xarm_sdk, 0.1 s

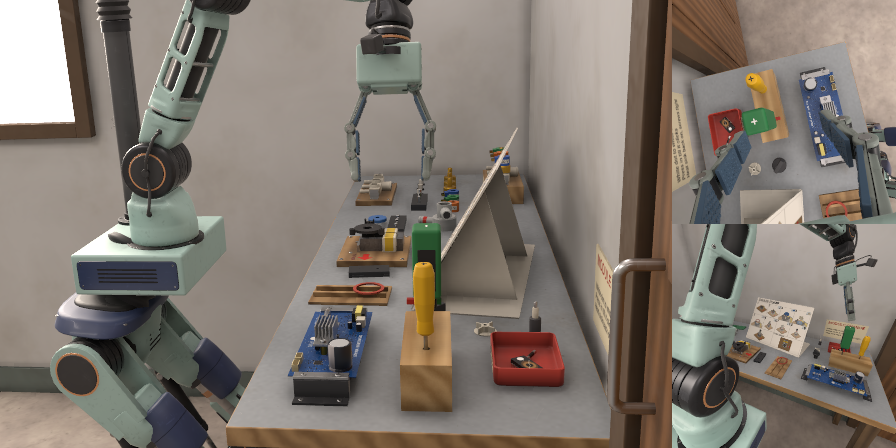R 504 -275 306, 1 -34 -94, -100 -5 1, 90. Base. Camera 612 -1420 556, -16 95 -28, 99 15 -5
arm.set_servo_cartesian([503.7, -275.1, 306.4, 179.6, -20.1, -87.2])
arm.set_gripper_position(551)
base.move(0.0, 0.0, 0.0)

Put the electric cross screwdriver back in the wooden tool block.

finish()
